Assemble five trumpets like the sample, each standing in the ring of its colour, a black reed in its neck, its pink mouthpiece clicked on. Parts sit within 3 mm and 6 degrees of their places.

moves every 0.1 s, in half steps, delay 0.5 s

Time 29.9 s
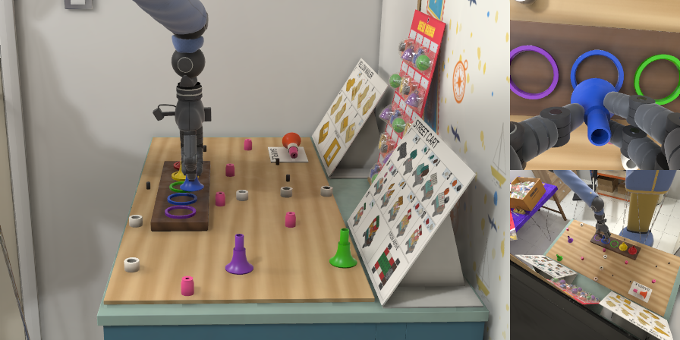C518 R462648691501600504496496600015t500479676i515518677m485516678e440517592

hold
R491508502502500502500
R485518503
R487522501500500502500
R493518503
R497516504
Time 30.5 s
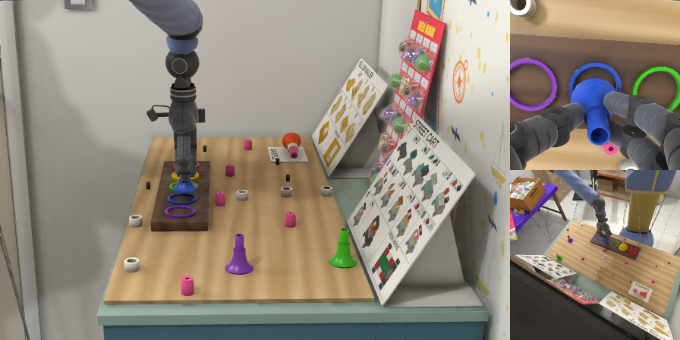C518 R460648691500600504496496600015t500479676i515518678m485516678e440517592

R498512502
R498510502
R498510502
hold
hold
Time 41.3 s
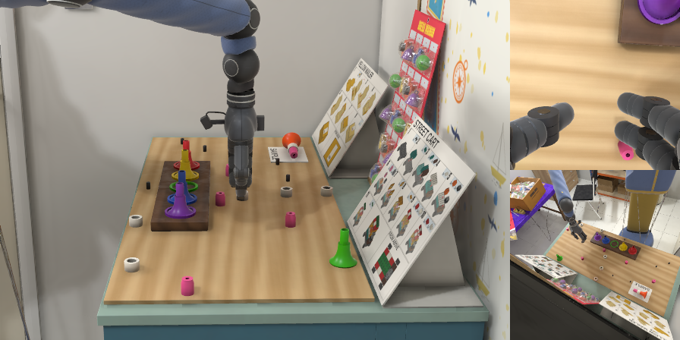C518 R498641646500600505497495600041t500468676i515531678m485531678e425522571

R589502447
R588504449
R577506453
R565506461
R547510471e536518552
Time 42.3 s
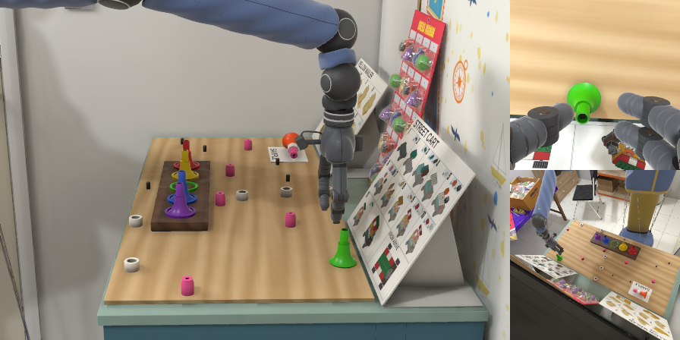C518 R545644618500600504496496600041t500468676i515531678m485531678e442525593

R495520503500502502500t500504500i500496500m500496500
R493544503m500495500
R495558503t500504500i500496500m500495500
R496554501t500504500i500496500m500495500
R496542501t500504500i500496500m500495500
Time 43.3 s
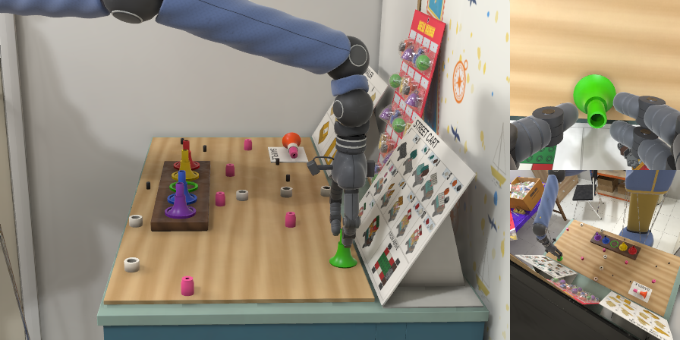C518 R548659617499600503497497600029t500474676i515526678m485525678e446533597

Rt500499500i500499500m500499500
Rt500504498i500497499m500496498
Rt500509497i500494498m500493497
Rt500512495i500492497m500491496
R495494503t500511496
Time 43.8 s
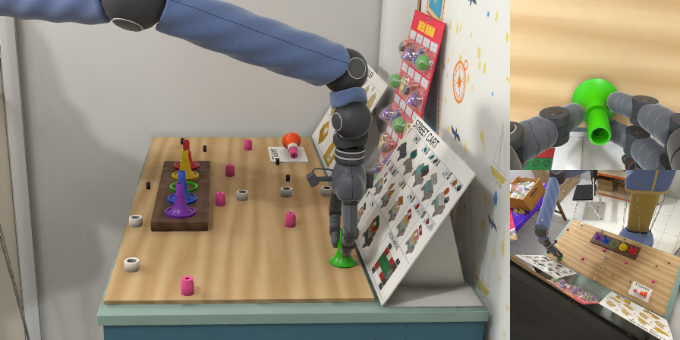C518 R548662617500600503497497600018t500479677i515520678m485518679e446534597

R495482503t500511496i500492497m500491497
R491468506
R477462524
R460466543
R444472562e484484476
R432478574e483482476
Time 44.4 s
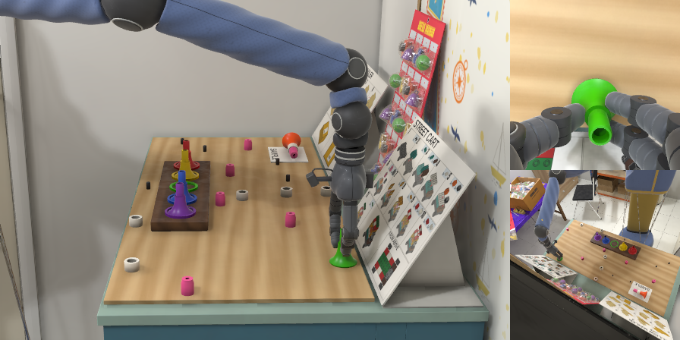C518 R548662617500600503497497600015t500480676i515519678m485517678e445534597

R428480581
R426482581
R428482581
R428484579e495498493
R426482581e497494495
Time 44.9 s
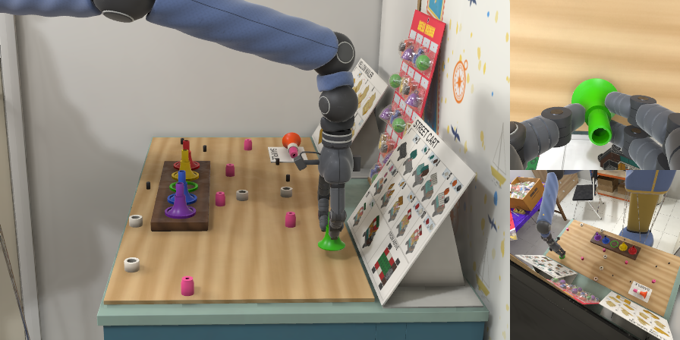C518 R538654627500600503497497600015t500480676i515519678m485517678e440527589

R426480581e498494498
R426482581e502498502
R428482583e505496507
R428482581e508496512
R428480581e511496517
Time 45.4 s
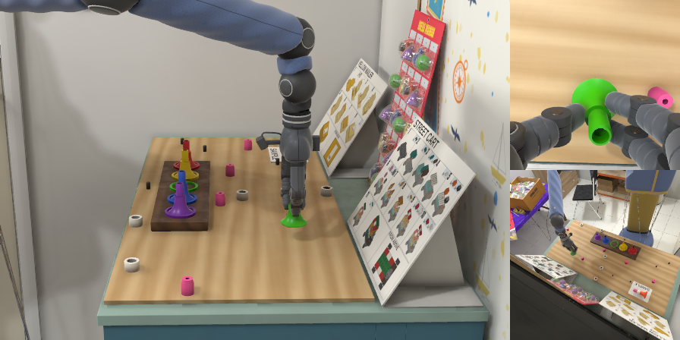C518 R519650647500600503497497600015t500480676i515519678m485517678e436525584

R428482579e511500515
R428482579e513498517
R426482579e517494526
R426482579e519496528
R428482581e520494531
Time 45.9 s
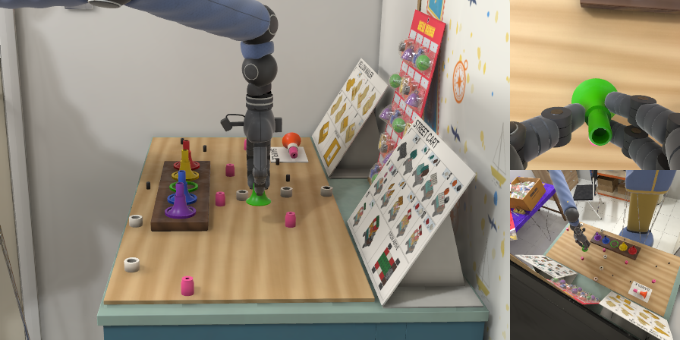C518 R500646669500600503497497600015t500480676i515519678m485517678e437523586

R428484581e523494537
R428488581e526500542
R429496577e527504547
R437514569e526514542
R450528555e523522537
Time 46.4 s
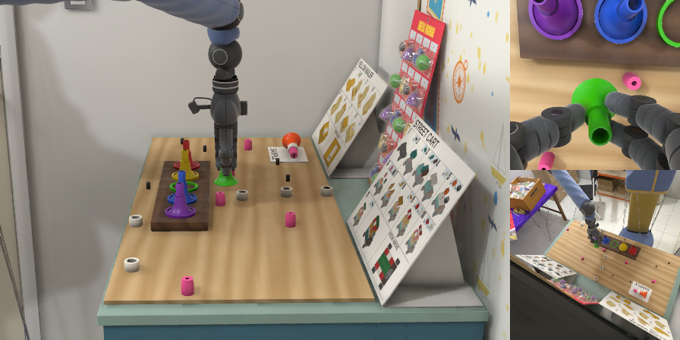C518 R481642689500600503497497600015t500480676i515519678m485517678e442521594

R466532538e517520528
R477530524
R485520513
R492510507
hold
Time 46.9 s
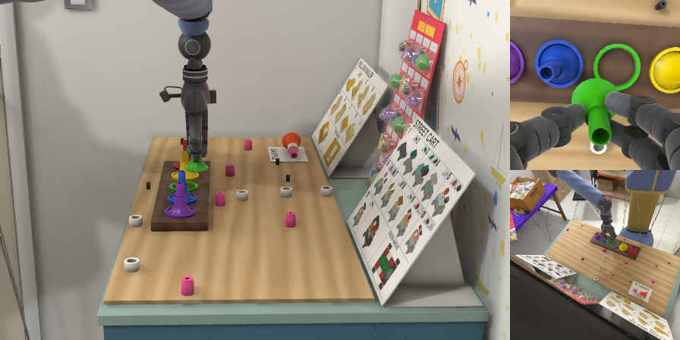C518 R463642709500600503497497600015t500480676i515519678m485517678e449522607

hold
R497498504500500498500
hold
hold
R490506500502500500500
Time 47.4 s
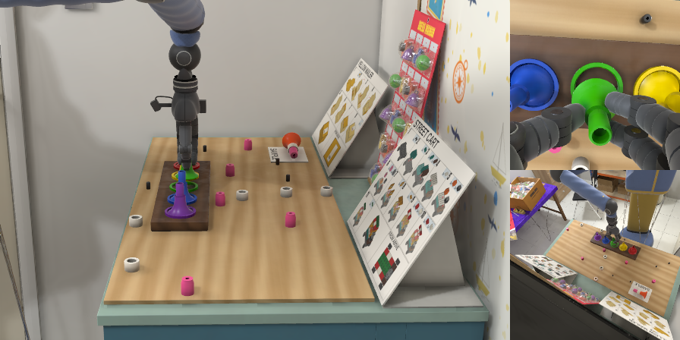C518 R459649713500600503497497600015t500480676i515519678m485517678e451525610

R484516499504500503500
R488520500
R496518501
R498516502
R496514501
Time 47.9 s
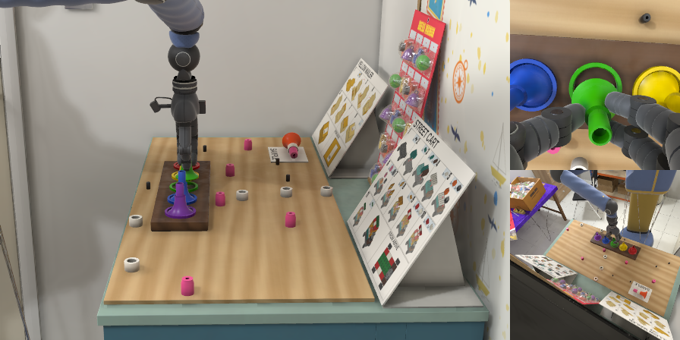C518 R459649713500600503497497600015t500480676i515519678m485517678e451525610

R496510501
R498510502
hold
R498500502
hold
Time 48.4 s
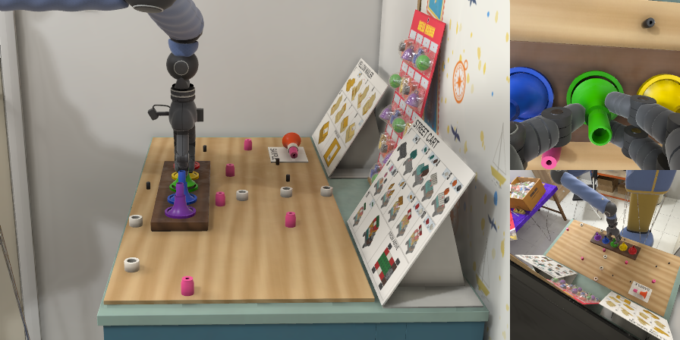C518 R457654713499600505497495600015t500480676i515519678m485517678e451529609

hold
Rt500505499i500496499m500496499
R498498502t500501500i500499500m500499500
R498496502t500499500i500501500m500501500
R498492502t500497500i500503500m500503500
R498478502t500496500i500504500m500504500
R498460502t500492500i500508500m500511500e495476495
R496440499500498500500t500488500i500512500m500514500e492464490
R491428492e486458481
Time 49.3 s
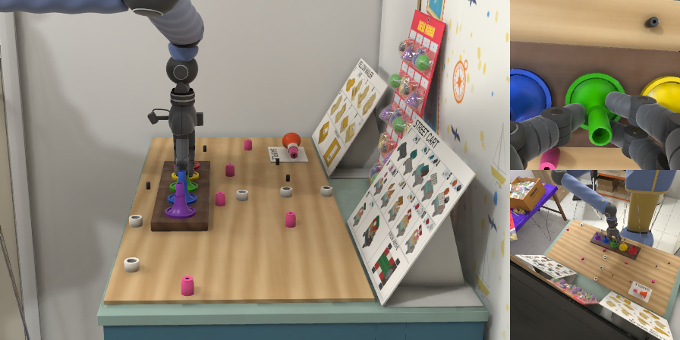C518 R457656713499600505497495600017t500479676i515519678m485518678e451530610

R476444458498494500500e473472453
R459470424498492500500e457490422
R449486404498490500500
R447496401498490500500
R446512405496490499500
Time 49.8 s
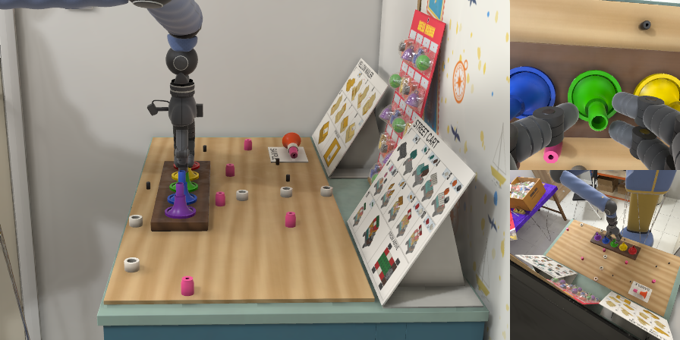C518 R457646713499600505496495600039t500468676i515530678m485530678e450522607

R450526408496490501500
R451538412496490501500e439530420
R454546417498492500500e435530421
R460550426498492500500
R467550442498494500500
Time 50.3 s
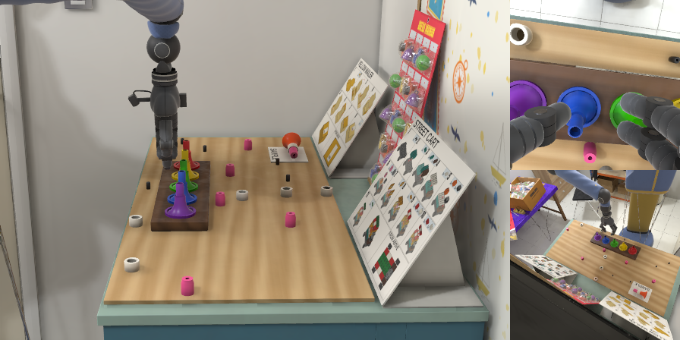C518 R446641691500600504488496599046t500465676i515534678m485534678e436523584

R482546468498496500500
R492538488
R496520499
R498504502
hold
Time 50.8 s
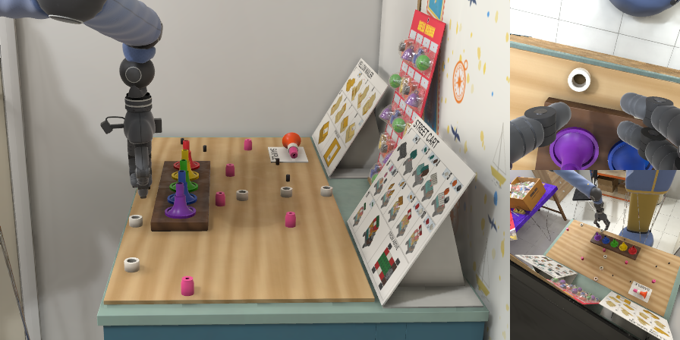C518 R435653668500600502480498598046t500465676i515534678m485534678e421531566

hold
R496508501t500504500i500495500m500495500
R495520503
R496524501t500504500m500495500
R498524502t500504500i500495500m500495500e500510500
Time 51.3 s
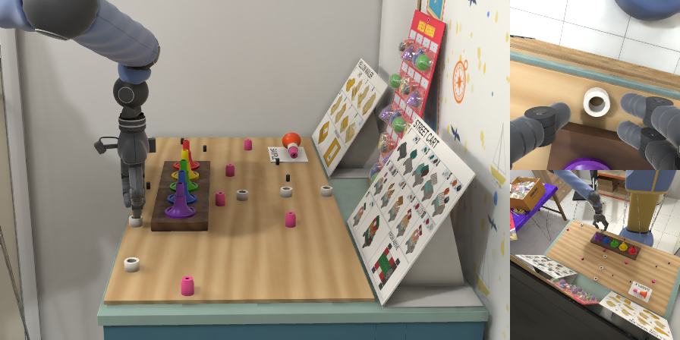C518 R433660665500600502479498598046t500465676i515534678m485534678e421534565

R498518502t500504500m500495500e504506503
R498512502t500504500i500495500m500495500
Rt500504500i500495500m500495500
Rt500504500i500496500m500495500
R498498502t500504500i500495500m500495500
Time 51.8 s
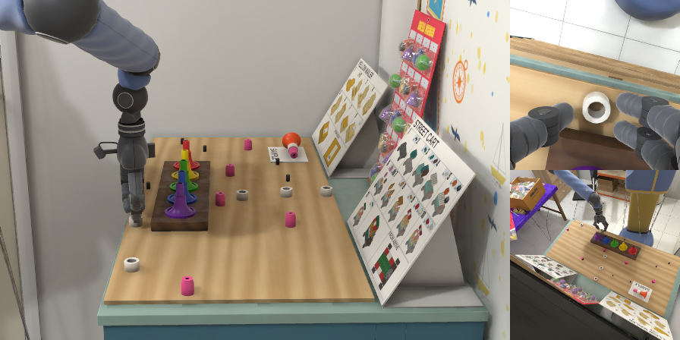C518 R433664665499600502479498598037t500469676i515529678m485529678e422536566

Rt500504500i500496500m500495500
Rt500499500i500495500m500499500
Rt500502499i500499499m500498499
R498496502t500506498i500497499m500495498
R498484502t500511497i500495498m500493497
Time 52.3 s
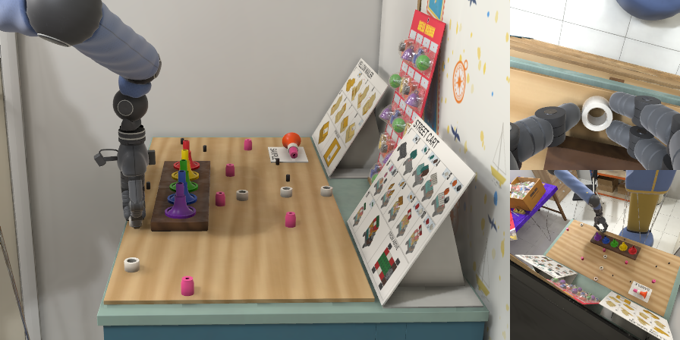C518 R433667665500600502479498598024t500476676i515522678m485521678e422537566

R498466502500502500500t500510497i500494498
R500446502i500493498m500492498
R504430503
R521418506498502500500e491460492
R545414509498504500500m500492497e501456506
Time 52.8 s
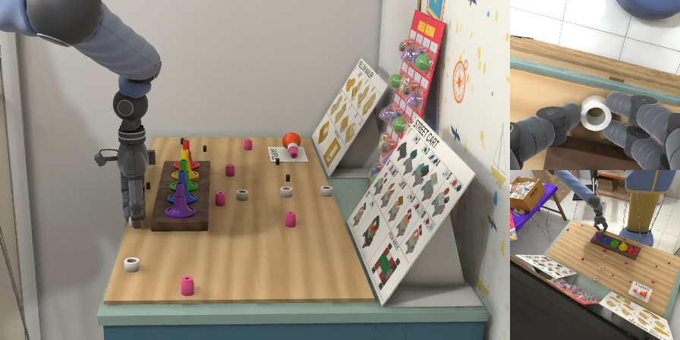C518 R433667665500600502479498598021t500477676i515520678m485519678e422537566

R567422514498506500500e508460512
R577436514500508500500e508470512
R579454514500508500500
R571472513500506500500
R557486512500504500500
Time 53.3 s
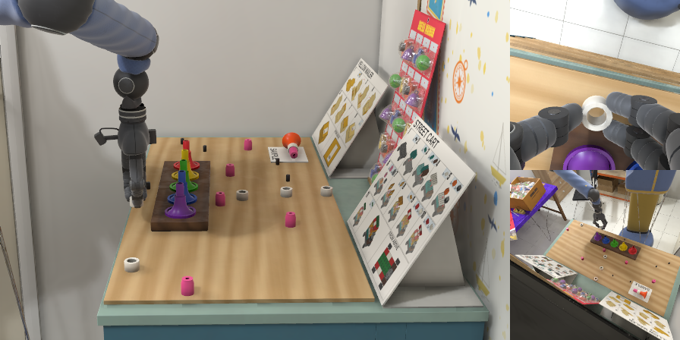C518 R436650666500600502480498598019t500477676i515520678m485519678e420528565

R542494507
R525496505498502498500
R511498504
R504500503
hold
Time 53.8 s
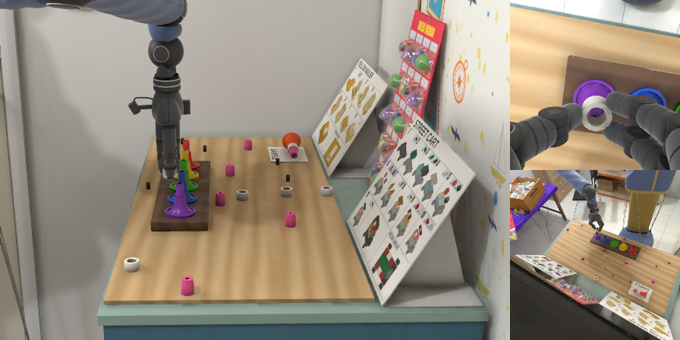C518 R456638669500600502486498599019t500477676i515520678m485519678e424522570

hold
hold
R484506501502500500500
R473516501e489508485
R480516500502500500500
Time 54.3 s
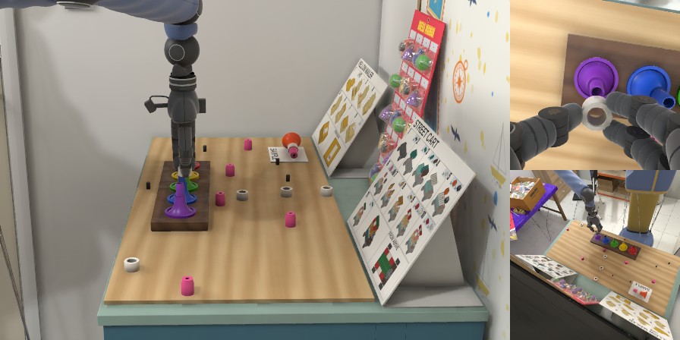C518 R462638670500600501488499599019t500477676i515520678m485519678e426522572

R491510502
R497512504
R498516502
R496522501
R496526501
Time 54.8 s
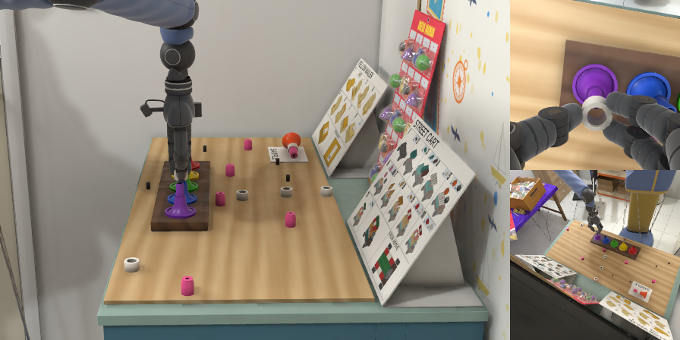C518 R458641670500600503488497599019t500477676i515520678m485519678e425523571

R498528502
R498524502500500500500
R498512502
hold
hold
